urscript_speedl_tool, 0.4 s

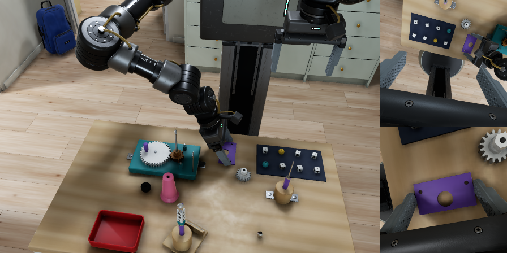R 114 758 677, 43 90 -7, -15 0 -99, 89. L 248 414 616, 0 100 0, -99 0 12, 110. Base. Camera 1554, 0 70 72, 100 0 0

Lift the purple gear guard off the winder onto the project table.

speedl(in_tool([0.000, 0.000, 0.000, 0.00, 0.00, -0.01]), a=5) # right
rq_move(19) # right
speedl(in_tool([0.000, 0.000, 0.000, 0.00, 0.00, 0.00]), a=5) # left
rq_move(0) # left
set_base([0.000, 0.000, 0.000])
